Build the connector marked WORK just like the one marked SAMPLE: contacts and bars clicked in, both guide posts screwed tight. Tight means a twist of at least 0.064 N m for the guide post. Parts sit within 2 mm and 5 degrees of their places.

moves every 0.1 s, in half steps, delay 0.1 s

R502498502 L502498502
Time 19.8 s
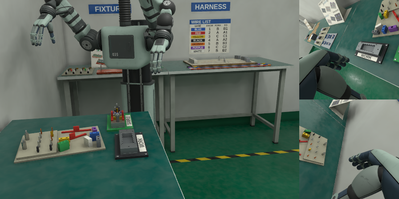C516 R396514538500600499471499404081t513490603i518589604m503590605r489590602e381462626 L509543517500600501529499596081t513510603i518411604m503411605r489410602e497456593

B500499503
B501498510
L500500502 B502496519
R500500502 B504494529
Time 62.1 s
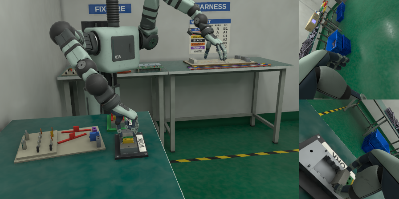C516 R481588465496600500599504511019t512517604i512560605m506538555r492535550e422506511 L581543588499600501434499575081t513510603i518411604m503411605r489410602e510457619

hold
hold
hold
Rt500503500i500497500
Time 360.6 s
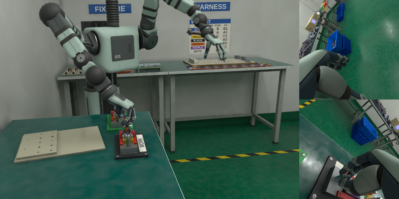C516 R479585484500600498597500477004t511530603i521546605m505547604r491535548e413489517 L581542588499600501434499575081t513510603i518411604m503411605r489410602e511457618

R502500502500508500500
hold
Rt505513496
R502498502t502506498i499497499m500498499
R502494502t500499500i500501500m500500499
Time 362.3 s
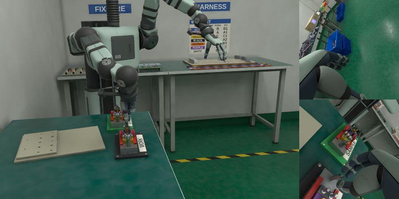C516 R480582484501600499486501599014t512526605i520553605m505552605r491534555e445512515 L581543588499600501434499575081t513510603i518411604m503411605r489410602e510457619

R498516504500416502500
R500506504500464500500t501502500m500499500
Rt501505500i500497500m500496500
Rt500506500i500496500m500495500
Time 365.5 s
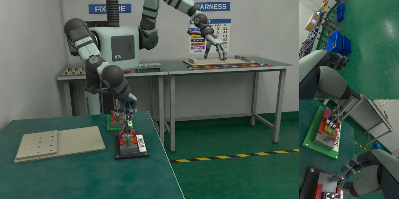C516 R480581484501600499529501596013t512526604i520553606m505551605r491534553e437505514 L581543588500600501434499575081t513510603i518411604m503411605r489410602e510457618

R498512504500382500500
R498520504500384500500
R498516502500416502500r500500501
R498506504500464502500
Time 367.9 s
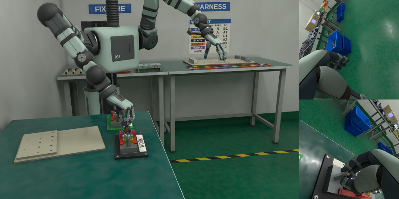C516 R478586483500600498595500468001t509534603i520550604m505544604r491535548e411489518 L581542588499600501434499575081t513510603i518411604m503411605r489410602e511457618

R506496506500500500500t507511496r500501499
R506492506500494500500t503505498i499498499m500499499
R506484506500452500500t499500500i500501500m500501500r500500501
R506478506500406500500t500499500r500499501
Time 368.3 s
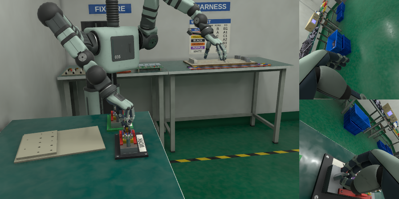C516 R478585483499600498595500469001t509533603i520551604m505543604r491536547e411488518 L581542588500600501434499575081t513510603i518411604m503411605r489410602e511457619

R504474506500382500500i500501500
R502480506500376500500t501499500m500502500
R502488502500378500500t501497500i500503500m500504500r500500501
R502496502502378500500t502495501m500507501r500499503
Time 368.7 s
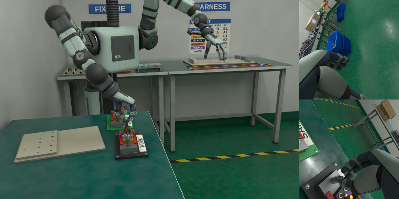C516 R479581484500600498590501543004t509532603i520552604m505545603r491535548e420492515 L581542588500600500434499575081t513510603i518411604m503411605r489410602e511457619

R500498504502378502500i500502501r500499505
R498500504500380502500t502497501m500505502r500499505
R500502504500380502500t502498500i500499501
R500508504500380502500i500498500r500500502e581570516
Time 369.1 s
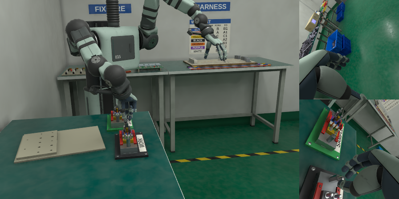C516 R480581484501600499523501597013t511527604i520555605m505551605r491534553e438506514 L581543588499600501434499575081t513510603i518411604m503411605r489410602e510457618

R498516504500382502500t501499500e575556524
R498520504500390500500
R498514504502430500500
Rt500501500i500499500m500498500r500500501
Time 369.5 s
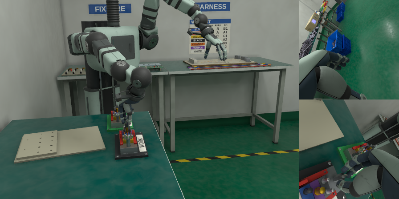C516 R480585484501600499442501581014t513526604i520553605m505553606r491534555e453517518 L581543588499600501434499575081t513510603i518411604m503411605r489410602e510457619

Rt500505500i500495500m500494500
hold
Rt500504500i500497500m500494500
R500498502498510500500i500501500m500500499
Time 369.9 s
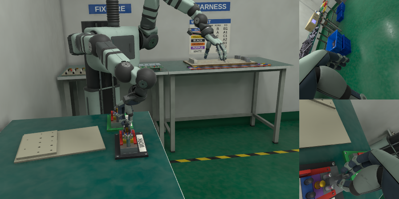C516 R480585484501600500433501574008t513529604i520551606m505549606r491534556e455518519 L581542588499600501434499575081t513510603i518411604m503411605r489410602e510457619

R500500502498550500500t501505499i499496499m500496498r500500499
R498500502500594500500t501511496i498492497m499493496r500500497
R496498502500614500500t502515494i498490497m499491496
R498498504500618500500
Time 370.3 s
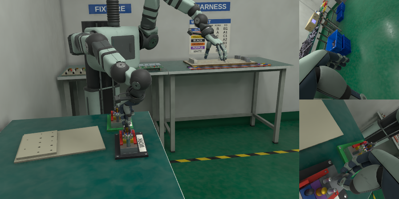C516 R480586484500600499463501593006t513531604i520550606m505548605r491534555e450517517 L581543588499600500434499575081t513510603i518411604m503411605r489410602e511457619

R498498504498618500500r500500498
R498498506498620498500i498490497m500498500r500500498
R498498506498620498500t503514495r500500498
R500498506500618498500m501500500r500500498
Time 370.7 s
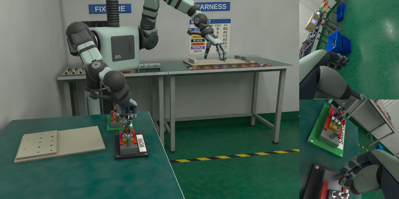C516 R479586483500600499547501588002t512532604i520550606m504542603r491534552e434504513 L581542588499600501434499575081t513510603i518411604m503411605r489410602e510456619

R500498506500618500500
R500500506500620500500t504515494r500501498e423458516
R502500506498620500500
R502498508498610500500
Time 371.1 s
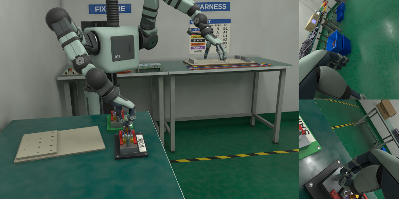C516 R479586483500600499598501520002t511531604i520549606m505543603r491534550e417492515 L581542588499600501434499575081t513510603i518411604m503411605r489410602e511457619

R502498506498570500500r500501498
R504498506500526500500t503511496i499493497r500501499
R504496506t501504499i499497499r501500500
R504492506500490500500t500499500i499500500m500501500r500499501
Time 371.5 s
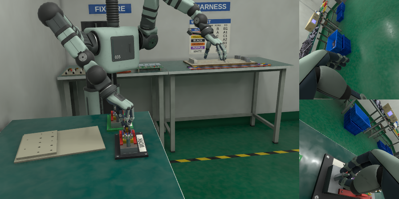C516 R478586484499600498594500467002t511532604i520549606m505543604r491535548e411488518 L581542588499600501434499575081t513510603i518411604m503411605r489410602e511457619

R504484506500448500500i499501500
R504478506500404500500t500499500i500501500
R504476506500382498500m500502500
R504480506500376500500t500497500i500503500m500504500
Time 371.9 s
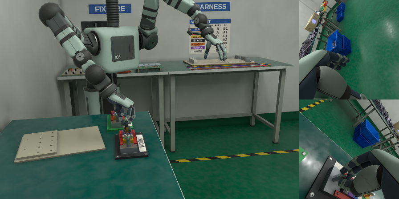C516 R479583484500600499599500511005t511530604i520550606m505544604r491534549e416490516 L581542588500600501434499575081t513510603i518411604m503411605r489410602e510457619

R502488500500376500500t501496500m500507501r500500502
R502496500502378500500m500506501r500500504
R500500502502380502500m500505501r500499505
R498500504500380502500t501499501r500500504
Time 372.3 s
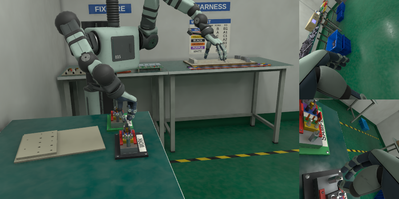C516 R480581484501600499562500578012t511527604i520553606m505550604r491534550e429499514 L581543588499600501434499575081t513510603i518411604m503411605r489410602e510457619

R498502504500382500500r500500503e586566511
R498508504500382500500t501500500
R500516506500382502500
R500522504500390502500
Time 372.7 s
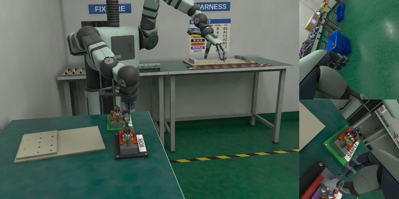C516 R480582484501600499480501598015t512526605i520553606m505552605r491534555e446512516 L581542588500600501434499575081t513510603i518411604m503411605r489410602e510456619

R500514504500430502500
Rt500501500i500496499m500499500
Rt500504500i500493499m500496500
Ri500497499
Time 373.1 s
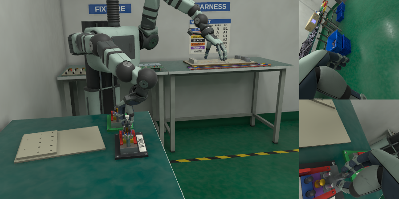C516 R480586484500600499433501574014t512526604i520553606m505552605r491534555e455518519 L581543588499600501434499575081t513510603i518411604m503411605r489410602e510457619

Rt500504500i499500500m500496500
R498498502500510498500t500504500i499501500m500495500
R498498502500550498500t500504500m501500500
R498498502500594500500t500502499i500497499m500499499
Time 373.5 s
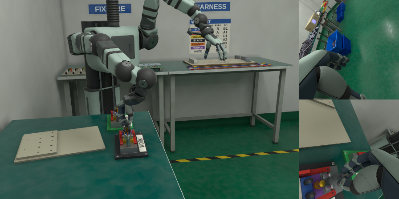C516 R480585484501600499435501576008t512530604i520552606m505549606r491534555e455517519 L581543588499600500434499575081t513510603i518411604m503411605r489410602e510457619

R498500502500614500500t501507497i500494498m500496497r500500499
R496500504500618500500t502513495i499491497m499492496r500500497
R498498504498618500500t502512496i499493498m499493497
R498498506498618500500t503513495i498493498
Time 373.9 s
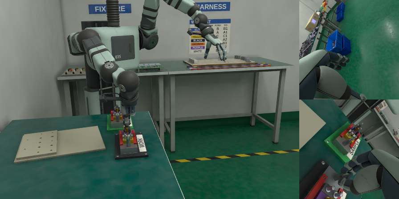C516 R480586484500600499505501600005t512531604i520550605m505547604r491534554e443511514 L581543588499600501434499575081t513510603i518411604m503411605r489410602e510457619

R498498506498620498500t504514495m500498500r500500498
R498498506500620498500i498492497r500500498
R500498506500618498500r500500498
R500498508500618500500r500501498
